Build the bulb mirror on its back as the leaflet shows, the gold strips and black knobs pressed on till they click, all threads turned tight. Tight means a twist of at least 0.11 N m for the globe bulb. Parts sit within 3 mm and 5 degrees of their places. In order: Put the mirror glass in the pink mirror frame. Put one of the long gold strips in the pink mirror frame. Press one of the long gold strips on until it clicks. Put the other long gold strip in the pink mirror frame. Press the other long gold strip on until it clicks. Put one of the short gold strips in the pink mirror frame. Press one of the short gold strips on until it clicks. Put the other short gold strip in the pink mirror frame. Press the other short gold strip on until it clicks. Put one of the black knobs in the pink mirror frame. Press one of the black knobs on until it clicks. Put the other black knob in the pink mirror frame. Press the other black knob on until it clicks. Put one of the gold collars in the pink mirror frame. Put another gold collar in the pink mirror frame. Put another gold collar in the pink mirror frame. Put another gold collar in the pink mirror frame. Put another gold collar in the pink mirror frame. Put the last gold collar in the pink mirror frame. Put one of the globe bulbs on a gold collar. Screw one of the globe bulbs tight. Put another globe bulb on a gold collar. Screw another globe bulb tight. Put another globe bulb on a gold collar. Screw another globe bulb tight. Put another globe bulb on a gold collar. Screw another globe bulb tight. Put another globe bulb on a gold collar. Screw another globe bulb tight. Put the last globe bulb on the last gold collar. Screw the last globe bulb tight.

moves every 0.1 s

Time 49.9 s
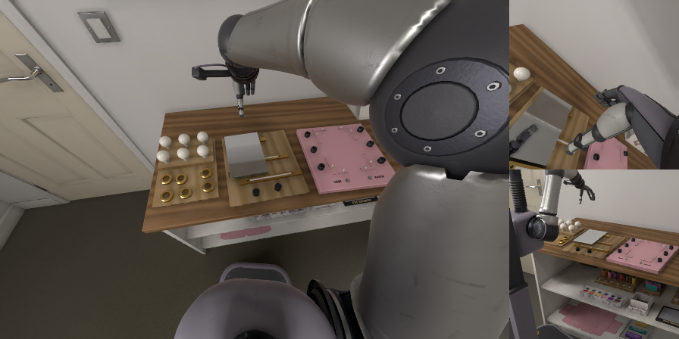C556 R492571358500600500506500600081t513490603i518589604m503590605r489590602e527510270 E503556

hold
R500499499
Ri501500500r500491501
Rm501500500r500464495
Ri502500500m502500500r502446473
R499500500r502456456
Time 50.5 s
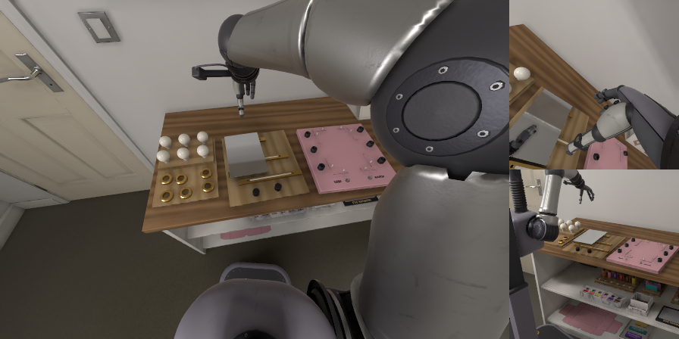C556 R492571358500600500506500600081t513490603i519589604m504590605r489554596e527510270 E503556

Rr502480460
Rr501497478
hold
Rt500501500i500499500m500499500r500500497
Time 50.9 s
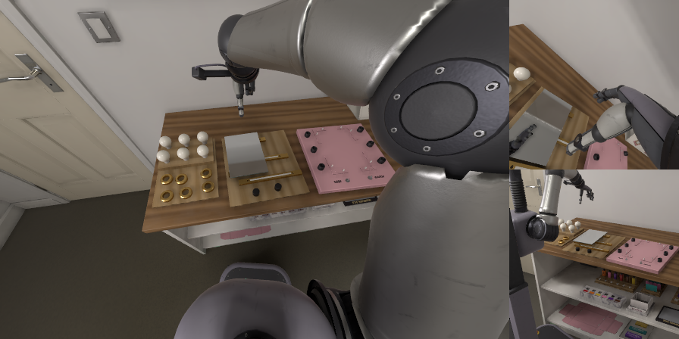C556 R492571358500600500506500600081t513489603i520589604m505590605r492534556e527510271 E503556

R503498501t500509501i500488501m500491500r500500499
R507496503t500512501i500485501m500488500
R508496504t500515501i500487500m500488500
Rt500513500i500489500m500488500
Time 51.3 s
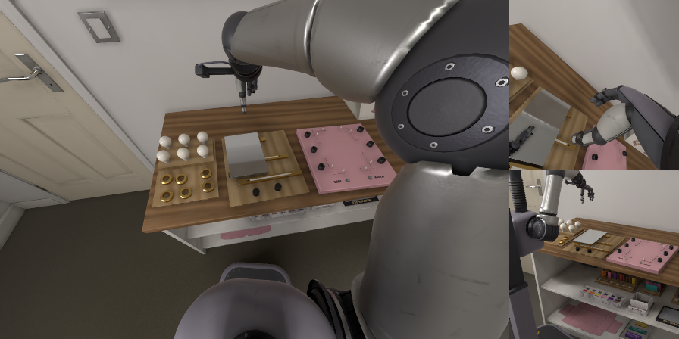C556 R494570359500600500506500600059t513503605i520573605m505577605r492534556e528510271 E503556

Rt500513500i500488500m500488500
Rt500513500i500488500m500488500
Rt500512500i500488500m500488500
R500499499t500510500i500495500m500488500
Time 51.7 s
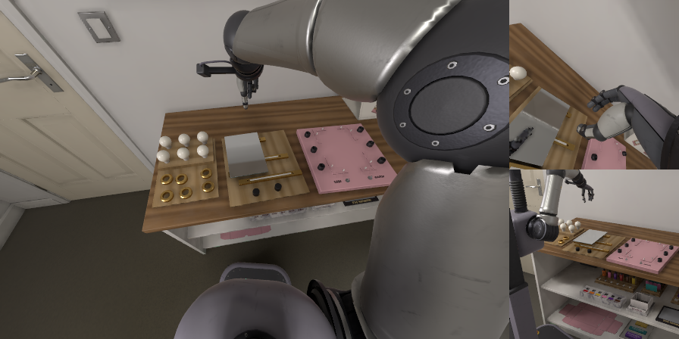C556 R494570359500600500506500600030t513518605i520559605m505562605r492534556e529510271 E503556

Rt500503500i500495500m500495500
Rt500503500m500495500
R499499499t500505499i500496499m500497499
R499498499t502521493i499489497m500489496r500500498
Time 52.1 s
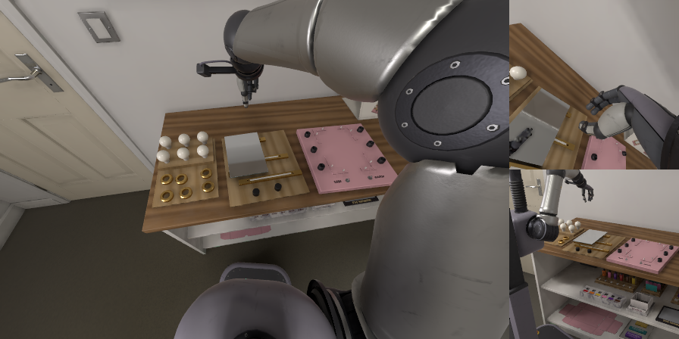C556 R494570359500600500506500600019t513524604i520555605m505555605r492534556e529510271 E503556

Rt500507498i500496499m500496499r500500499
Rt500496501i500503501m500502501r500500501
Rr500500501
hold
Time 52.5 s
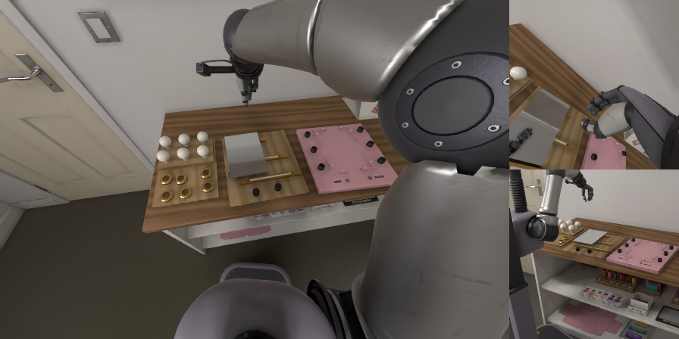C556 R494570359500600500506500600017t513525604i520555605m505555605r492534556e529510271 E503556

hold
B501499501
B504492506
B510480516
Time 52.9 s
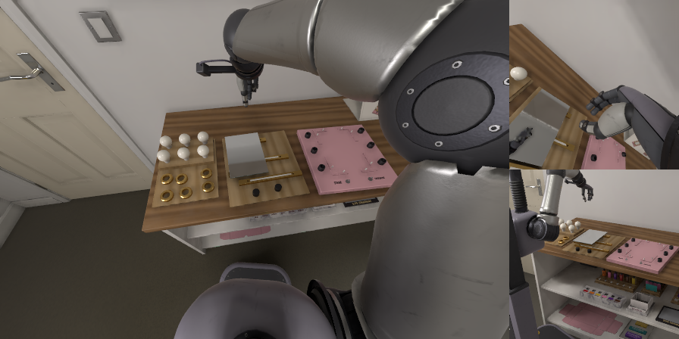C556 R495570359500600500506500600020t513523604i520556605m505555605r492534556e529510271 E503556

B517467526
B524457534
R504501502 B528451539
B529449541
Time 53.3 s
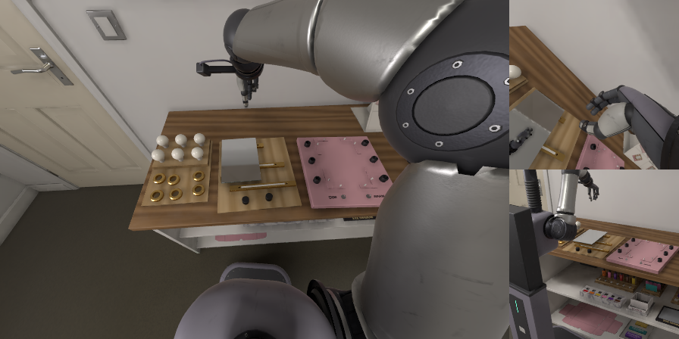C556 R494570359500600500506500600020t513523604i520556605m505555605r492534556e526510269 E503556

B527451539
B524457535
B519465529
B513476520
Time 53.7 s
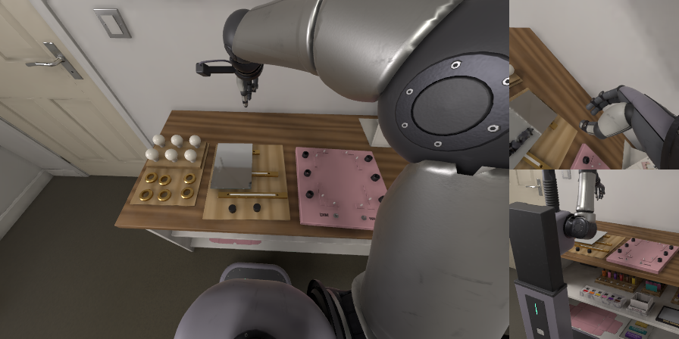C556 R494570359500600500506500600020t513523604i520556605m505555605r492534556e527510270 E503556

B506489509
hold
hold
hold
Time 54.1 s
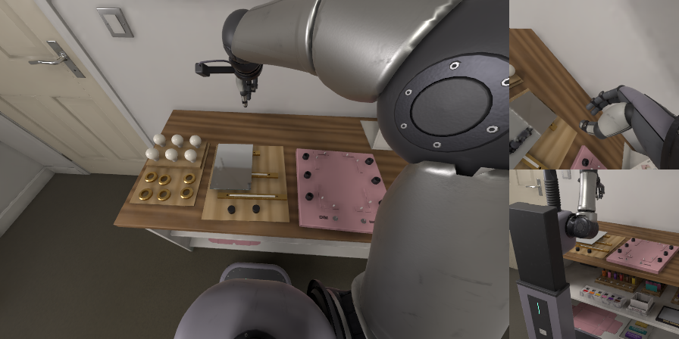C556 R494570359500600500506500600020t513523604i520556605m505555605r492534556e529510271 E503556

hold
hold
hold
hold
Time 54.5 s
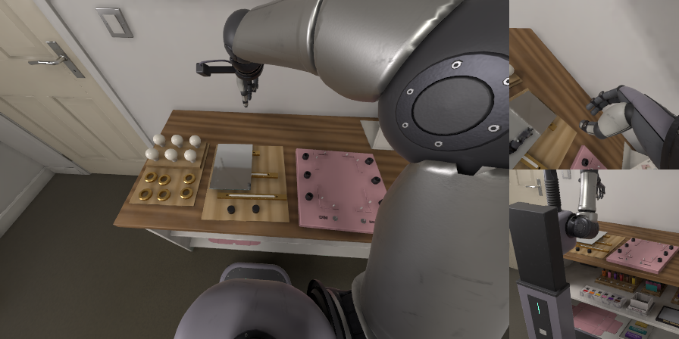C556 R494570359500600500506500600020t513523604i520556605m505555605r492534556e529510271 E503556

hold
R500501499499501501500
R500506499498504504500
R500515498494509508500e509504510
R500525496491516513500e517508516
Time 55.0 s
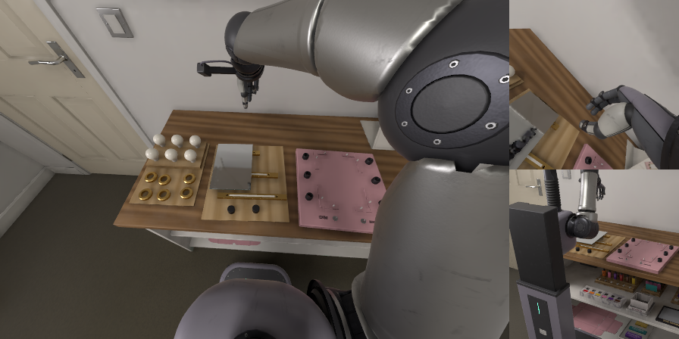C556 R494572359496600498510503599020t513523604i520556605m505555605r492534556e530511272 E503556

R501534494487523518500e524513523
R503541493483530522500e529517527
R505546491480535524500e533522530
R507550490478540524500e537527531
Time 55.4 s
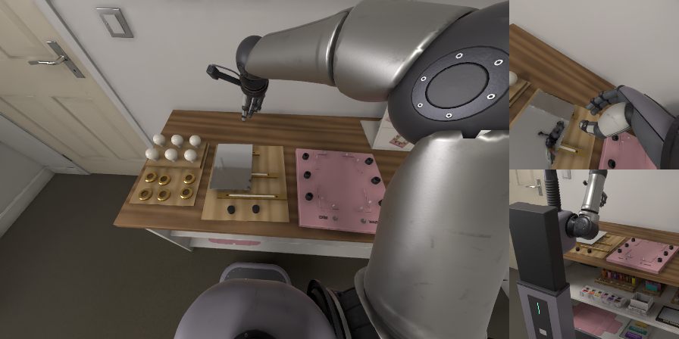C556 R494584356471595486536525590020t513523604i520556605m505555605r492534556e538516280 E503556

R509551488477544522500e539532531
R512551488477547520500e539536529
R514548488477548517500e539537525
R516545488478546514500e536538521
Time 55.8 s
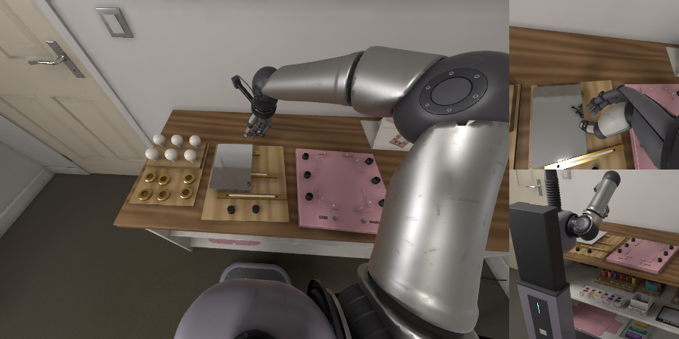C556 R496600353442580485563556554020t513523604i520556605m505555605r492534556e551526289 E503556

R516540488480543510500e533536516
R515534489482537507500e528532512
R513527490486530505500e522526508
R510519493490522503500e516519505
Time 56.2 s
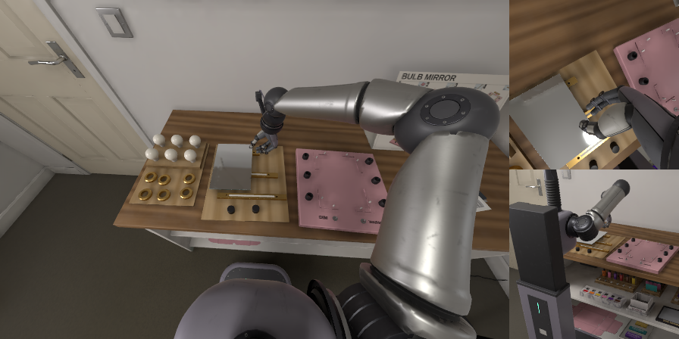C556 R501612349430572498571570510020t513523604i520556605m505555605r492534556e560537294 E503556

R506512495494513501500
hold
R500501499499502500500
R500500499
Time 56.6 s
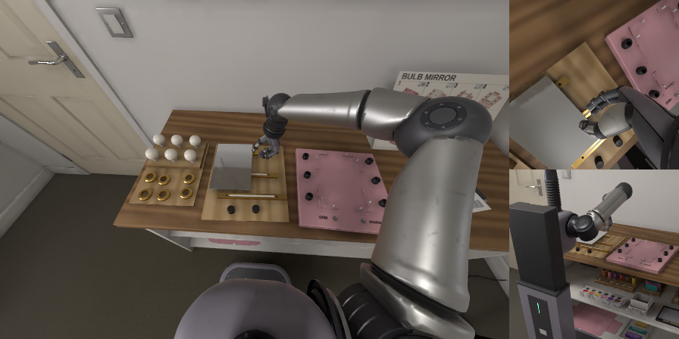C556 R503615349430571502571571498020t513523604i520556605m505555605r492534556e563540295 E503556

hold
hold
R495513500
R491527500
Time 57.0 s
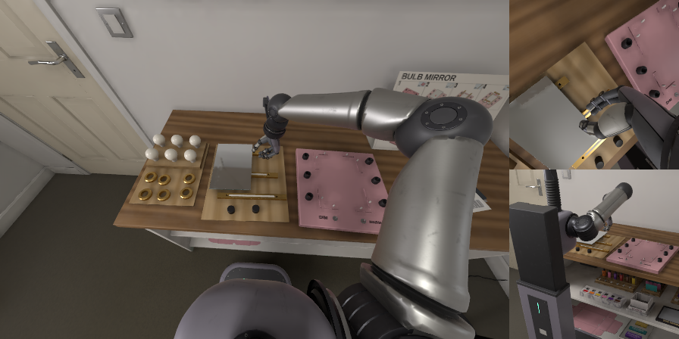C556 R503616349429571502571571498020t513523604i520556605m505555605r492534556e562540295 E503556

R488537500
R488538501
R491534500e491518510
R493528499
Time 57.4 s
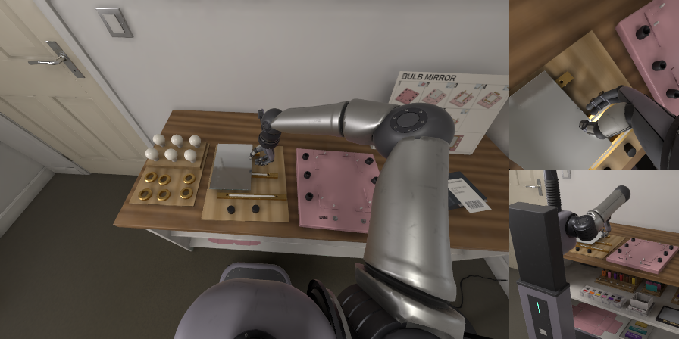C556 R499628349429571502571571498020t513523604i520556605m505555605r492534556e558545299 E503556

R495522499500501500500
R494518500
R490512500
R486506500
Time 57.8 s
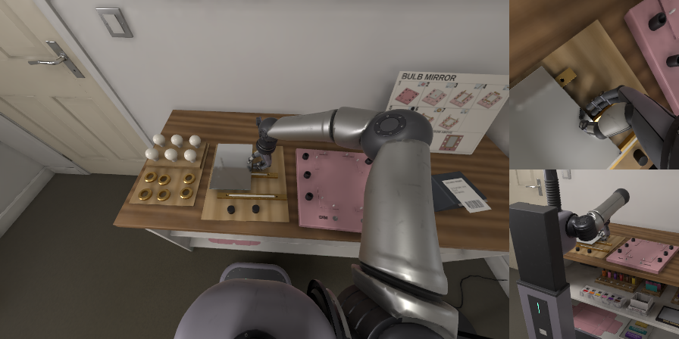C556 R497634349429571502571571497020t513523604i520556605m505555605r492534556e556549301 E503556

R484502499501500501500t500509498i500495499m500496499r500500499
R485499499501500502500t500503500i500497500m500497500r499500500
R491497499501500506500t500508498i500496499m500496499r500500499
R497495500500500510500t502522491i499489496m499489495r500500498
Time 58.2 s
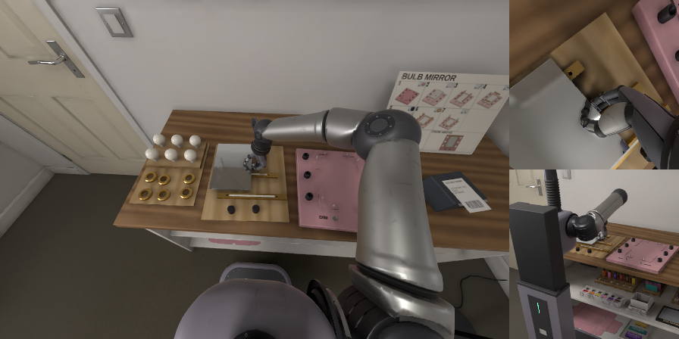C556 R493635349428569503569572498012t513528604i520553605m505552605r491534555e554550301 E503556

R502494499500500516500t505536479i497480491m499482490
R504493499500500520500t505532478i497481491m499483490r500500498e538518493
R506494499501500523500t506531478i497481491m499482489r500500498
R505494499501500524500t506531478i498479490m499480489r500500498
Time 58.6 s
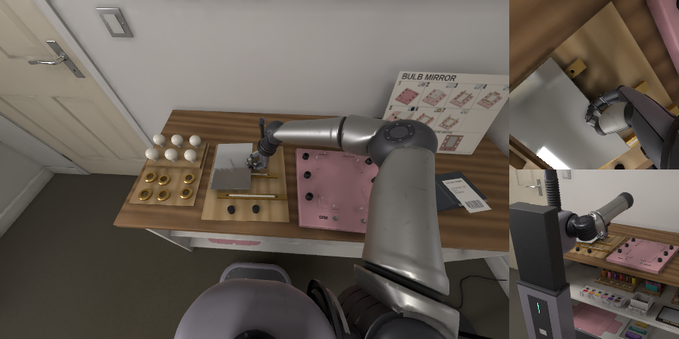C556 R493633349415553503553585498000t513538600i518548603m506549603r491534553e564555300 E503556

R505494500501500523500m498480488r500500498
R503494500501500521500t506532477m498480489r500500498
R503495500501500518500t506534475i497480490r500500498
R502496499501500514500
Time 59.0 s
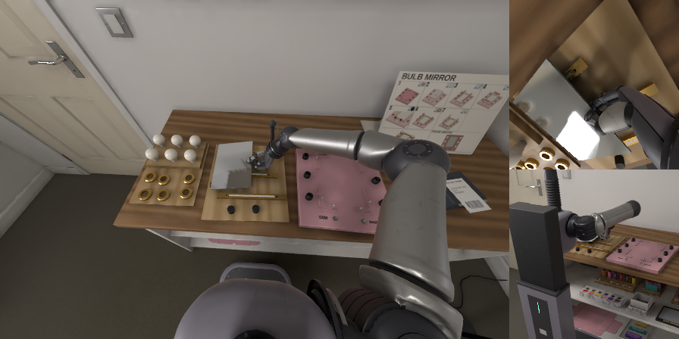C556 R494631349405531503531595499000t513536601i519546604m505546603r491534550e574563296 E503556

Ri497481490r500501498
hold
hold
Rt507536473r500501499
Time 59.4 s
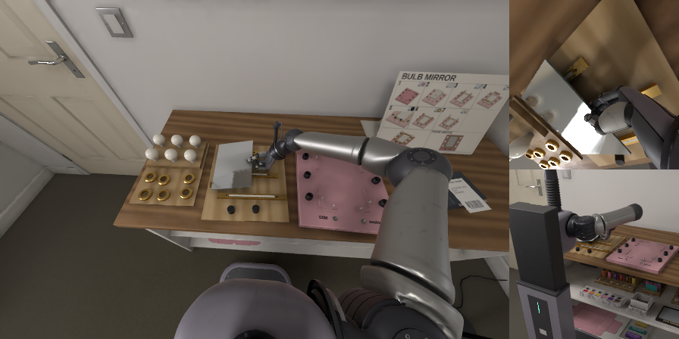C556 R495630349403524503524597499000t513536602i519546604m505546603r491535548e576566295 E503556

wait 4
R499499499500500501500
hold
hold
R499499500
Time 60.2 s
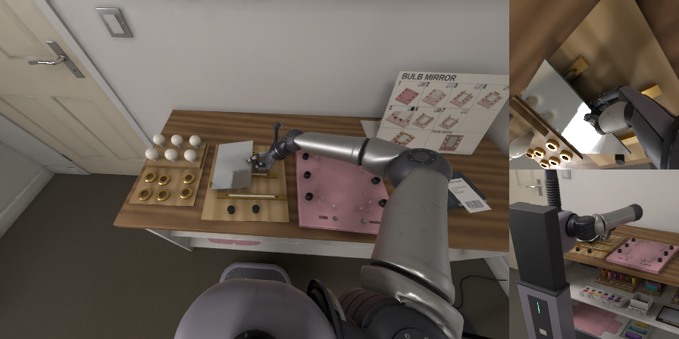C556 R495630349403524503524597499000t513536602i519546604m505546603r491536547e576566295 E503556

hold
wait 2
R499497499500500502500
R499496499500500505500
R500493499500500510500
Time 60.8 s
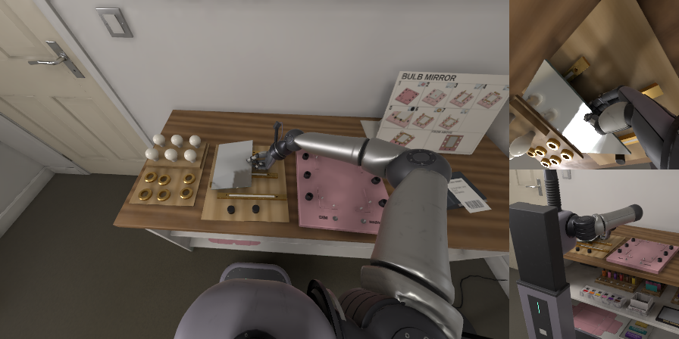C556 R494630349402522503522598499000t513536602i519546604m505546603r491536547e577567295 E503556

R501490499500500515500
R502486499500500519500
R502481499501500522500t506536472i497483491m499483490r500501499
R502474499501500523500e517528484
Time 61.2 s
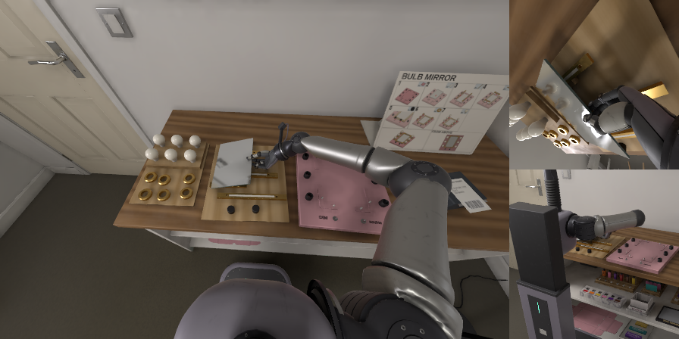C556 R495626349400504503504600499000t513535602i519545603m505546603r491536547e581573292 E503556

R504469498501500523500
R516472496501501519500
R530477494501501514500
R545485492
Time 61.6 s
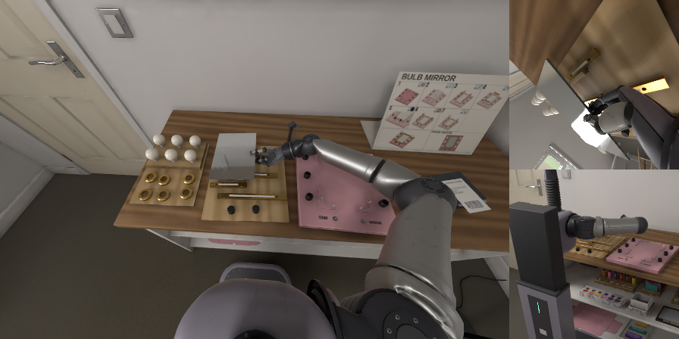C556 R499617348402482504482598500000t513535602i518545603m504546603r491537547e587580286 E503556

R556490489500501504500
R562494488500502502500
R565495487e526498466
R565495487t506538471m499484491e523497466
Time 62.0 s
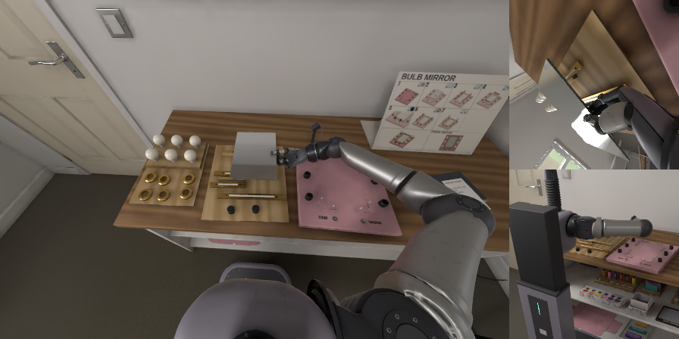C556 R519614345402479506479598501000t513535602i518545603m504546603r491537547e596578276 E503556

R566495488500501500500e520497467
R566496488500502499500e517496470
R566497488
R566497487500501498500
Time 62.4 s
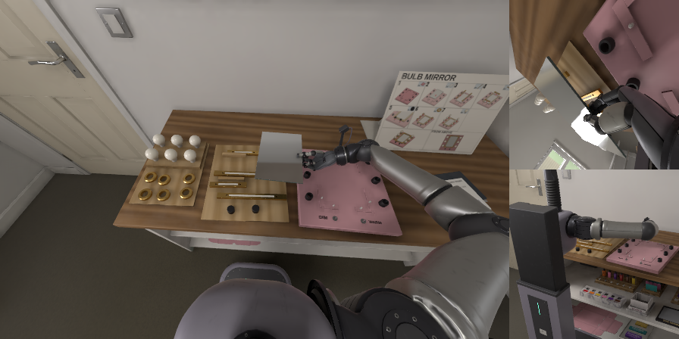C556 R540613342402480507480598501000t513535602i518545603m506546603r491537547e602577266 E503556

R565497488500501496500
R561498489500501495500
R557499489500501494500
R554500490500501492500
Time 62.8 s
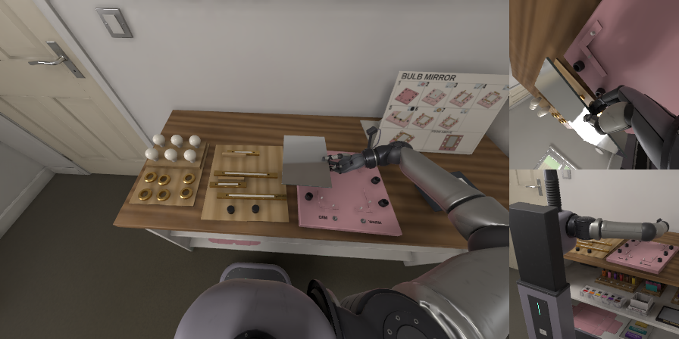C556 R561613338401486509486599501000t513535602i518545603m506546603r491537547e605575260 E503556

R553501490500501490500
R552502490500501488500
R552503490500501486500
R550503491500501485500
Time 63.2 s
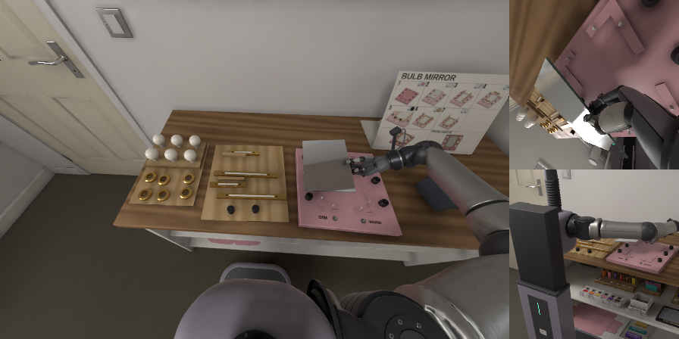C556 R579615335400499510499600501000t513535602i518545603m506546603r491537547e605573258 E503556

R547504491500501485500i498484492m498483490
R538503493500501488500e500500500
R528502494500500491500e499502499
R517500496500500494500
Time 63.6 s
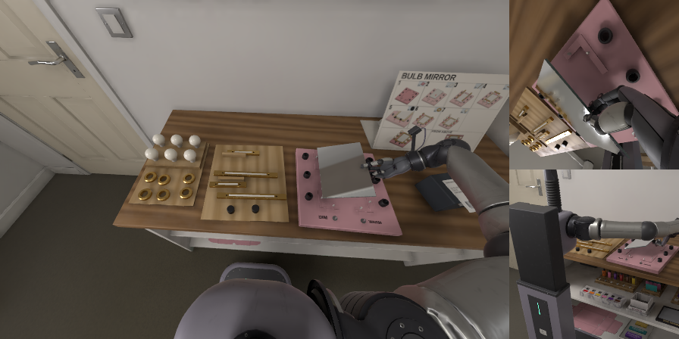C556 R593616333402514511514599501000t513535602i519545603m505546603r491537547e606572257 E503556

R510500497
hold
hold
R499498499500500500500
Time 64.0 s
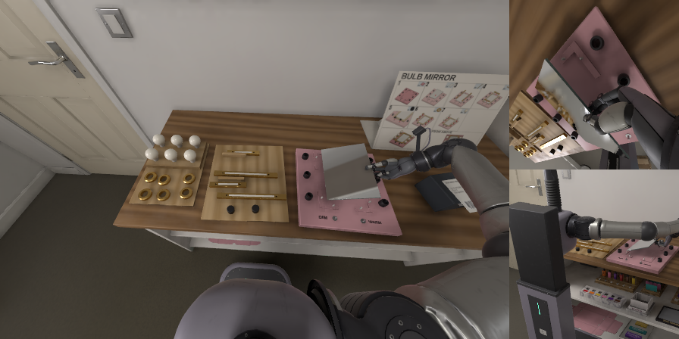C556 R595617332402517511517599501000t513535602i519545603m505546603r491537547e606573257 E503556

hold
hold
hold
R498504500499499501500t505538470i498485493
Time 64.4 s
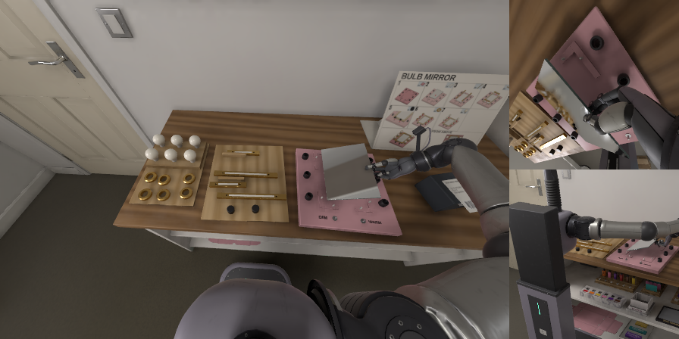C556 R595617332402517511518598501000t513535602i519545603m505546603r491537547e606573257 E503556

R497508500498498501500
R497512500497498501500
R497511501i499483491
R498510500
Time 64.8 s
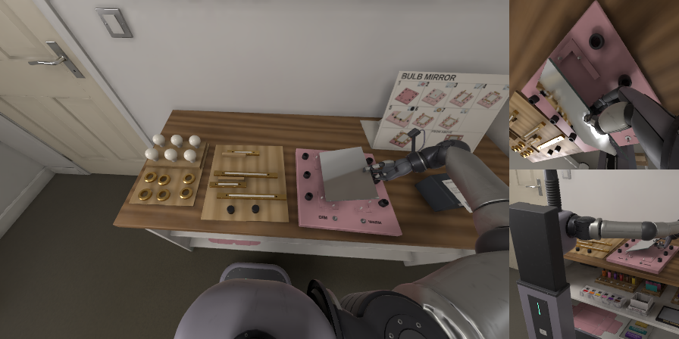C556 R595621332402517508517599499000t512535602i517546604m505546603r491537547e605574259 E503556

R498508500
R498506500i497487494
R497503501
R497501501501500501500
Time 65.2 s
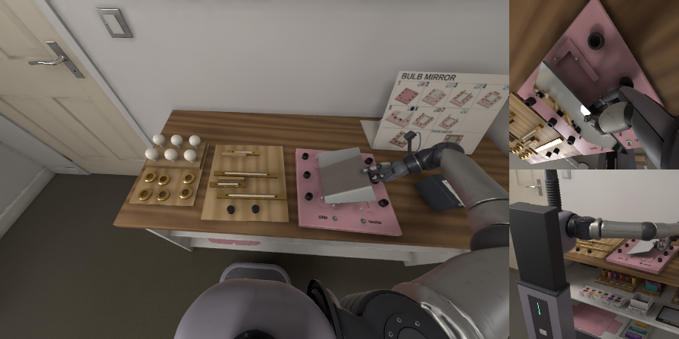C556 R595623333402517508517599498000t512535602i516546603m505546603r491537547e604575261 E503556

R497500501502500501500i500482491
R497500500
R498500499502500500500t506536473i500484492m499484491
R498500499501500498500t504531480i499491496m499487493
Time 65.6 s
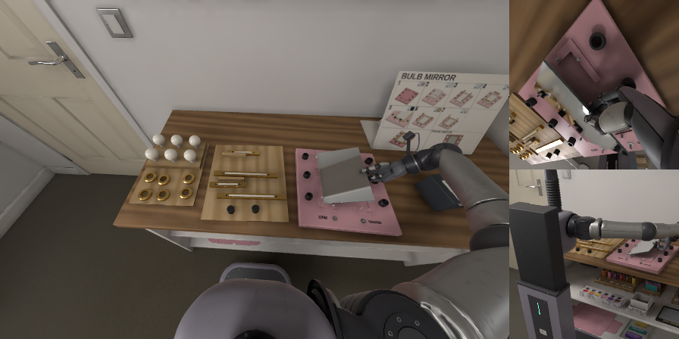C556 R594624333402517509517599500000t512535602i520545604m505546603r491537547e604575260 E503556

R499500499500500495500t502525486i499496499m499491496r500500499
R499500499499501491500t500518491i499500500m500495498
R499502498498501486500t500511495i500499500m500497499
R500504498497502481500t500503499m500498499
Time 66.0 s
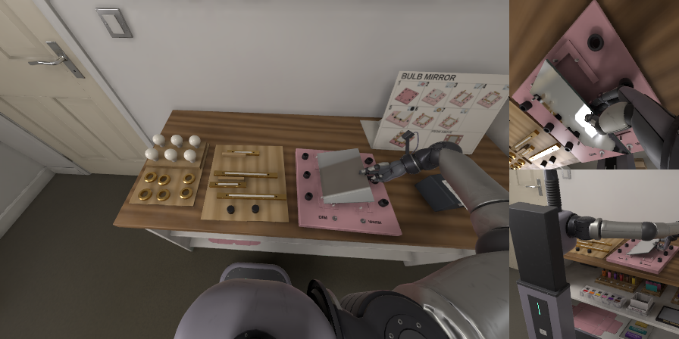C556 R594625333404525509525597499000t512537602i520549605m505548604r491536546e605573259 E503556

R500505498497502478500t500497500i500498499m499499499r500500501
R499506499497501476500t500496500i500500499m500501499
R499506499498501475500t500496500i500502499m500502499
R497507500498500475500
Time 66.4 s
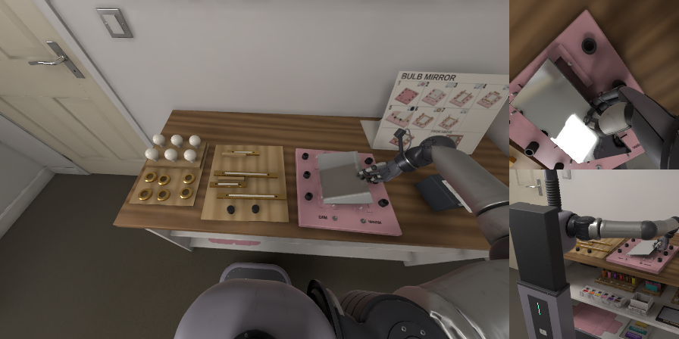C556 R595628332413549509549587495005t512533602i521550604m504550604r491537547e606571256 E503556

R496506500498500475500t500492501i500505500m500505500r500499501
R496505500498500475500t500492502i500507501m500507501r500499504
R495504500498500475500t501491502i499509501m501509501r500499504
R495502500498500476500t501492502i499510501m501510501r500499504
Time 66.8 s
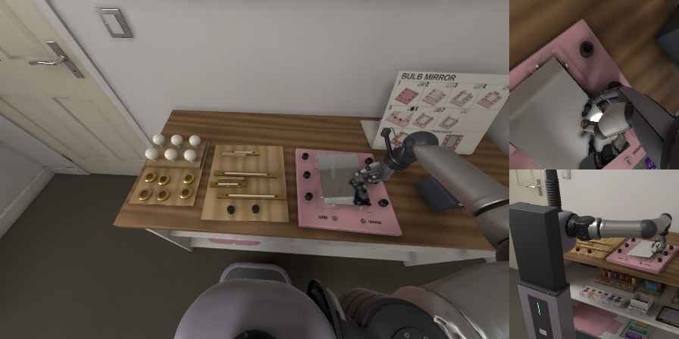C556 R594631332430572507571570493021t512525604i521559605m504558605r491535550e606570255 E503556

R496500500498500478500t501493501i498509500m501509501r500499504
R498499500498500482500t500494500i498508499m501509500r500499504
R501499500498500486500m501507500r500499503e499501505
R503500499499500490500i500506500
